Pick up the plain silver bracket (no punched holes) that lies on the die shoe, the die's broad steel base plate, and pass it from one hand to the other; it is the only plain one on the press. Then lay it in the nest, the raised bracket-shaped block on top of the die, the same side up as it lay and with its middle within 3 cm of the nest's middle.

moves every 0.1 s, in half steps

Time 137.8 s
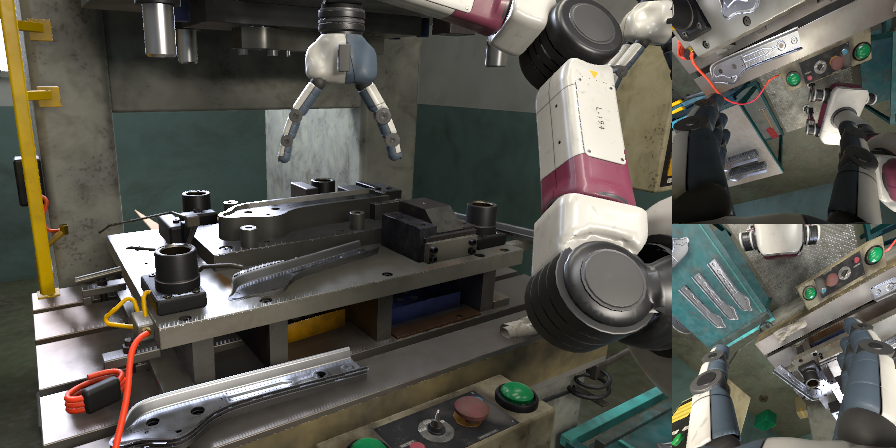C516 R620508458500600500400500494126t500425645i523574647m500574647r477574647e686484432 L501523426500600500600500506126t500576645i523426647m500426647r477426647e576489431

Rt500501500i500499500m500499500r500499500 Lt500499500i500501500m500501500r500501500
R496508502500500504500t500509500i500491500m500491500r500491500 L500506504500502500500t500491500i500509500m500509500r500509500
R488522505500500510500t500512500i500488500m500488500r500488500 L499516512500506500500t500488500i500512500m500512500r500512500
R480540509501502518500t500511499i500489499m500489499r500489499 L499526524500512500500t500489500i500511500m500511500r500511500
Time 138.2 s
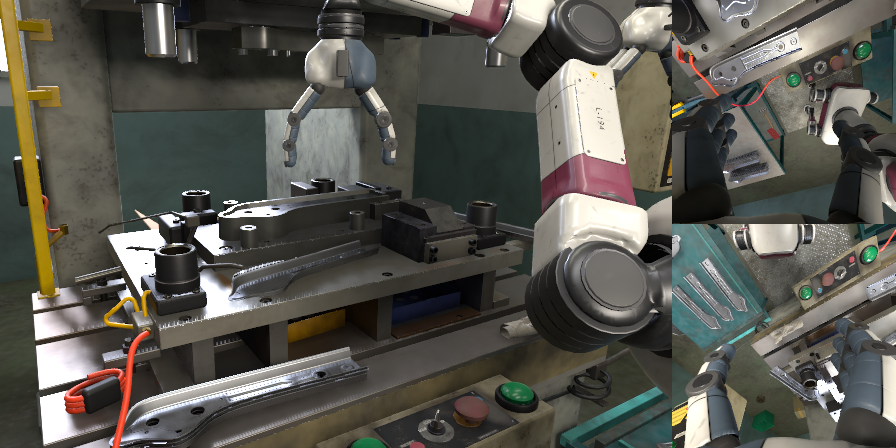C516 R618511458495600500400495494112t500434646i523563647m500563647r477563647e688485433 L501525428500600500600500503113t500566645i523436647m500436647r477436647e577490431

R472554511499502528500t500508499i500490499m500490499r500490499 L500536534500516500500t500491500i500511500m500511500r500511500
R467562514500502534500t500507500i500489500m500489500r500489500e554534534 L500546540500518500500t500493500i500511500m500511500r500511500
R463568516502502536500t500506500i500488500m500488500r500488500e556550545 L498554546500522500500t500494500i500509500m500504500r500504500
R463570516502502538500t500507500i500488500m500488500r500488500e552558550 L496558550500524500500t500494500i500504500m500504500r500504500
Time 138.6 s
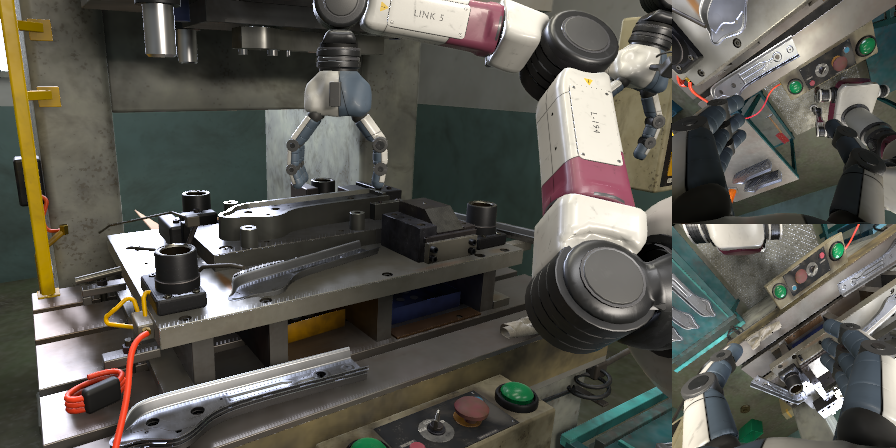C516 R611523461475597501403475496094t500441645i523552647m500552647r477552647e698492440 L500534436500600500599500490096t500559646i523447647m500446647r477446647e578493435

R463570516500502538500t500507500i500488500m500488500r500488500e554558542 L498560552500524500500t500493499i500502500m500503500r500503500
R465570516500502538500t500508499i500488500m500488500r500488500e550554534 L498560552502524500500t500498500i500503500m500504500r500504500
R465568514500504538500t500509499i500488500m500488500r500488500e549556530 L496558554502526500500t500500499i500501500m500502500r500502500
R463568514500504538500t500510500i500488500m500488500r500488500e543554528 L495556556500526502500t500499500i500501500
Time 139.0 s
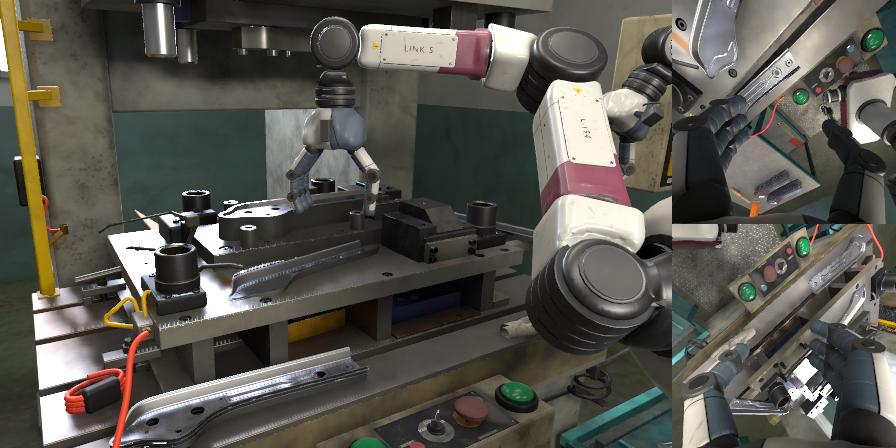C516 R601539464447585502415447498068t500450645i523536647m500536647r477536647e708503448 L499548449500600500595499469089t500555645i523450647m500449647r477449647e578498439

R463570516502502538500t500511500i500488500m500488500r500488500e539550520 L493554560500524502500t500489500i500505500m500505500r500505500
R465570516502502538500t500511500i500495500m500495500r500495500e533548519 L493550562502522500500t500497500i500499500m500501500r500501500
R464568512502502538500t500511500i500495500m500495500r500495500 L489546563502522500500t500494500i500502500m500503500r500503500
R465568514500502540500t500512500 L487544565500522500500t500503500i500498500m500498500r500498500e479526525
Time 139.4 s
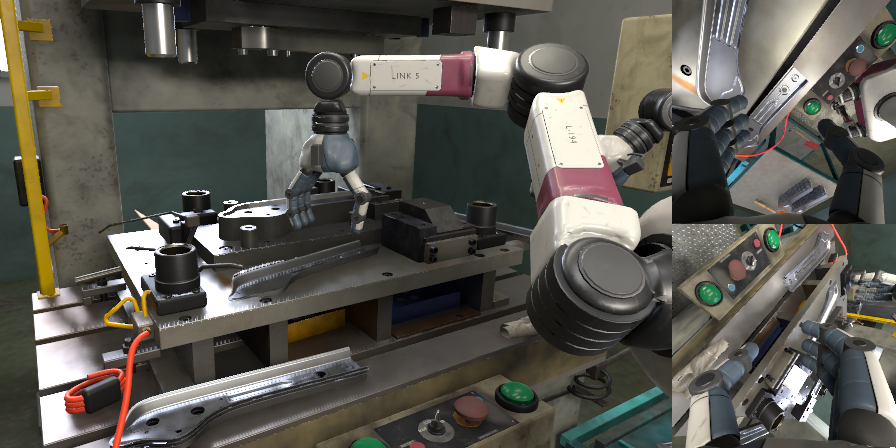C516 R593553467426567503433426499048t500462645i523528647m500528647r477528647e714514452 L497559462500600500589500454080t500549645i523451647m500451647r477451647e575503443

R463572516500502538500t500512500 L487542569500520500500e477532523
R463572518500504538500t500506499i500496499m500496499r500496499 L485538571502518500500e475528521
R463568514502504538500t500503500i500499500m500499500r500499500 L483530569502518500500
R462568504500500536500t500504499i500498500m500498500r500498500e456472502 L483526565502516500500
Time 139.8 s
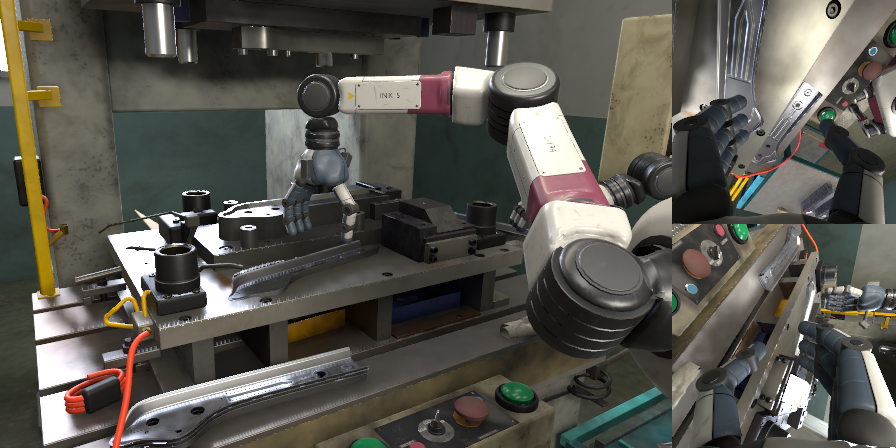C516 R585568470410544505456410500037t500470645i523525646m500525646r477525646e715524457 L494566477500600499581499442085t500552646i523450647m500450647r477450647e569509448

R468562507499500532500t500511497i500496499m500496499r500496499e428434493 L485524561502514500500
R473550515503504528500t500502500i500501500m500501500r500501500e426458501 L482520551502512500500
R471556515501504530500e439520525 L484520555502514502500
R465570520502504534500e450580544 L485524567502516502500
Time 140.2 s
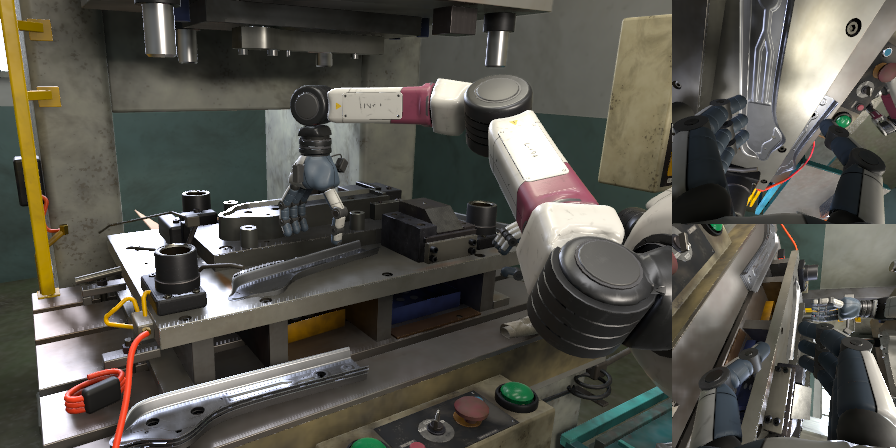C516 R578580472403523506477403500034t500474644i523525646m500525646r477525646e701519459 L491571489500600500575500433085t500552646i523450647m500450647r477450647e561513451

R463570518502504534500e460604544 L485524563500514500500
R465560514501504530500 L484518551500510500500
R472546507501502524500 L490508535502508500500
R480540505501502518500 L495510524502506500500
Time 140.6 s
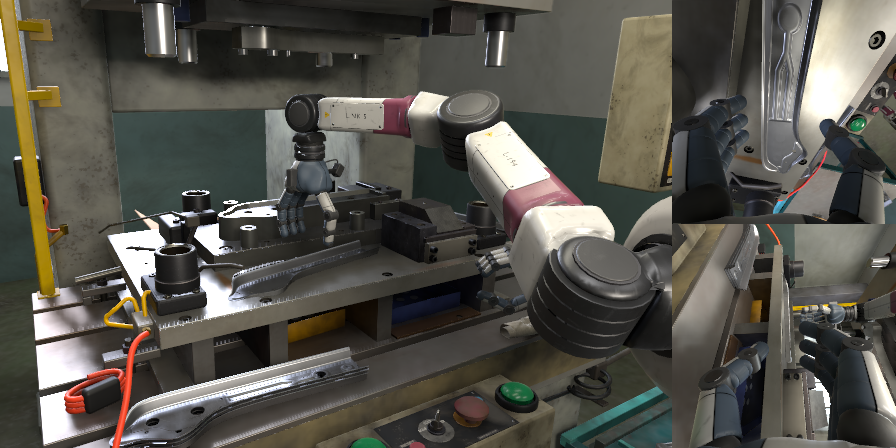C516 R571591475400503508497400500035t500473645i523526646m500526646r477526646e693540466 L488574499500600499569499428085t500552646i523450647m500450647r477450647e552519453

R488524507 L497508516502504500500
R496508502500500504500
R500498498
hold
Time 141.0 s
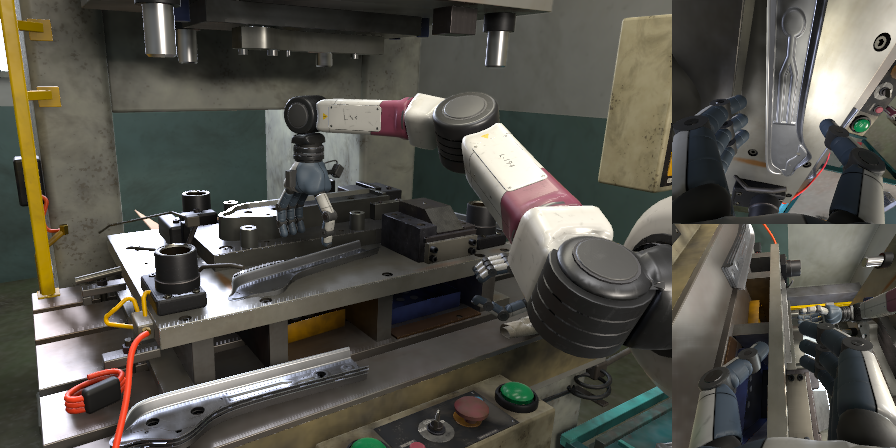C516 R570593475400500508500400500035t500473645i523526646m500526646r477526646e691545467 L488575501500600500569500427085t500552646i523450647m500450647r477450647e551520453

hold
hold
L498512496t500495500i500504500m500504500r500504500
L496530492
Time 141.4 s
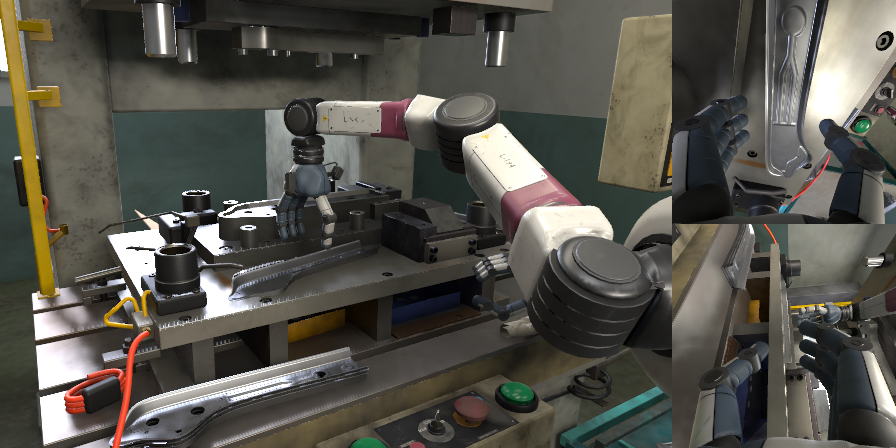C516 R570593475400500508500400500035t500473645i523526646m500526646r477526646e691545467 L487577500500600500569500427082t500551646i523452647m500451647r477451647e551520453

L496544492i500504500m500504500r500504500e508518510
L498546494i500501500m500501500r500501500e511522512
L498538496t500490499i500504500m500504500r500504500
L500528498t500501500i500501500m500501500r500501500
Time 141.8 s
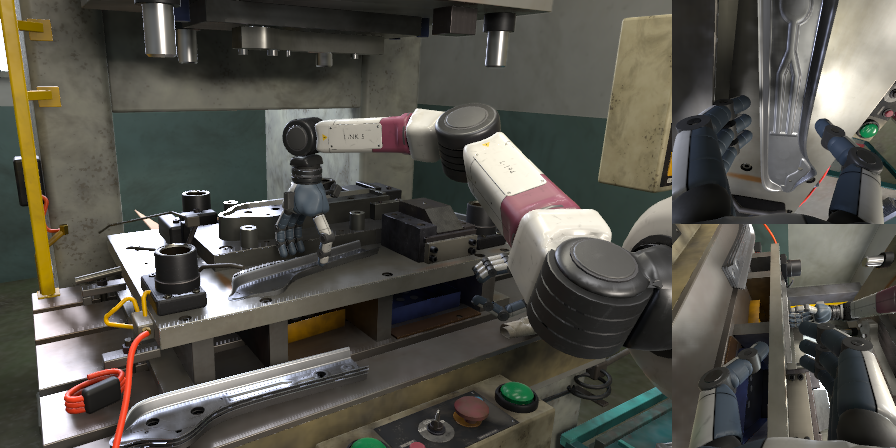C516 R570593475400500508500400500035t500473645i523526646m500526646r477526646e691545467 L487586499500600500569500427072t500545645i523455647m500455647r477455647e553524455

L500516498t500494500i500505500m500505500r500505500
Lt500503500i500499500m500500499r500500499
Li500499500m500499500r500499500
Lm500498500r500498500
hold
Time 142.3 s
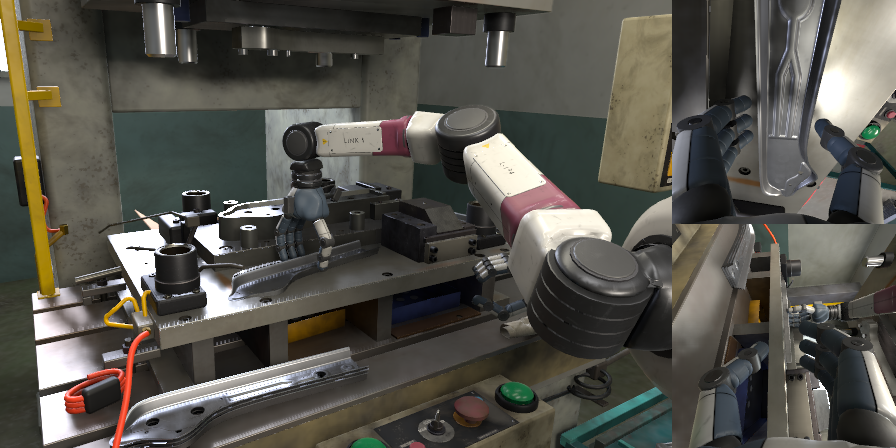C516 R570593475400500508500400500035t500473645i523526646m500526646r477526646e691545467 L487587499500600500569500427074t500546645i523455647m500455647r477455647e553525455

L500504500
L500510502
L500512500
L500512500
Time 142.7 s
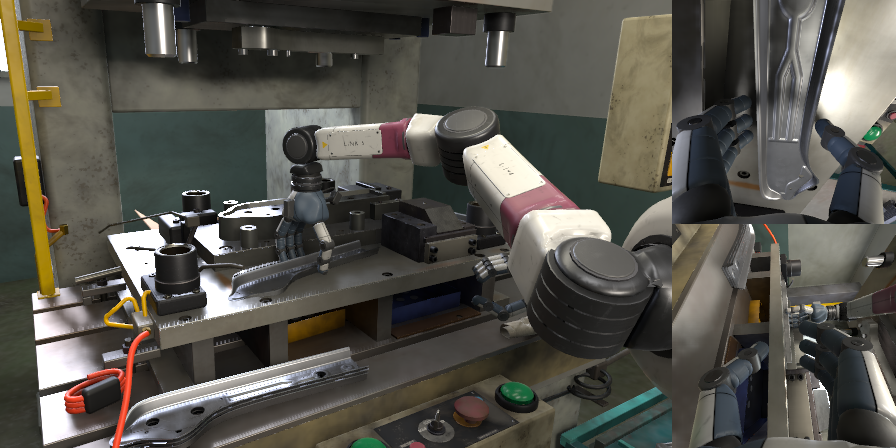C516 R570593475400500508500400500035t500473645i523526646m500526646r477526646e691545467 L487589499500600500569500427074t500547645i523455647m500455647r477455647e553525455

L500512500
L500512500
L500500500
hold
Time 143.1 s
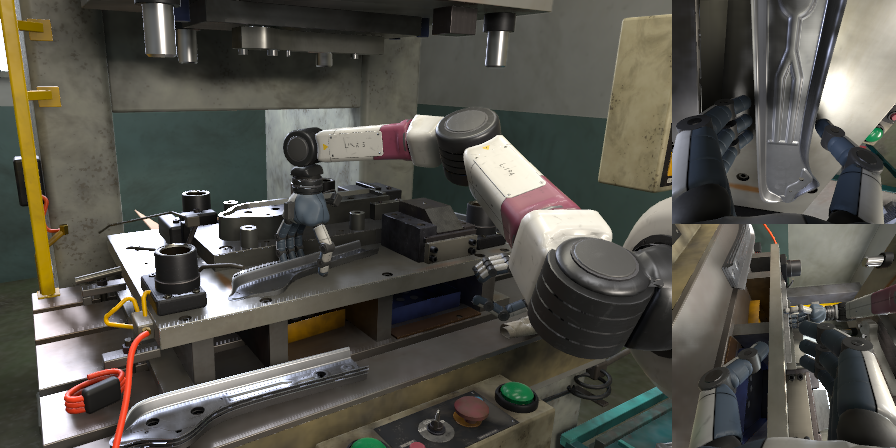C516 R570593475400500508500400500035t500473645i523526646m500526646r477526646e691545467 L487590499500600500569500427074t500547645i523455647m500455647r477455647e553526455

hold
hold
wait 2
R498500500 L500498500t500499500i500501500m500502500r500502500
L500496500500502500500t500490500i500510500m500510500r500510500
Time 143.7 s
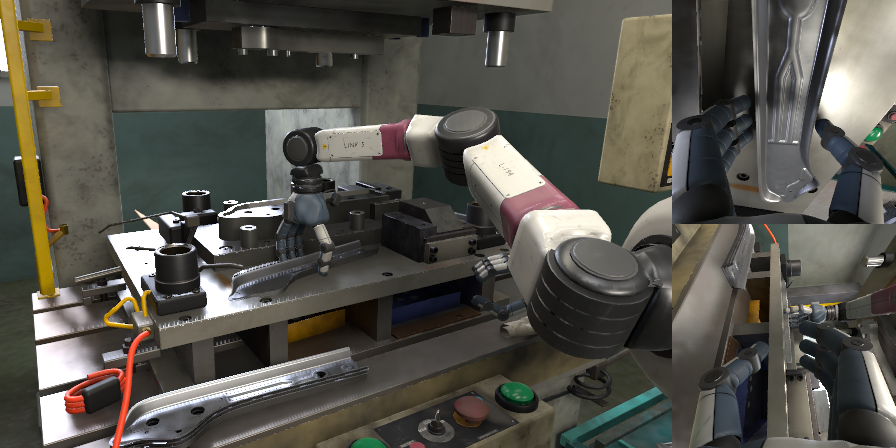C516 R570593475400500508500400500035t500473645i523526646m500526646r477526646e691545467 L487590499500600500568500427073t500546645i523455647m500456647r477456647e553526455

R496500500 L500496500t500488500i500512500m500512500r500512500
R496500502 Lt500499500i500501500m500501500r500501500
R494500502 Lt500494499i500502500m500503500r500503500
R494500500 Lt500490498i500504499m500505499r500505499
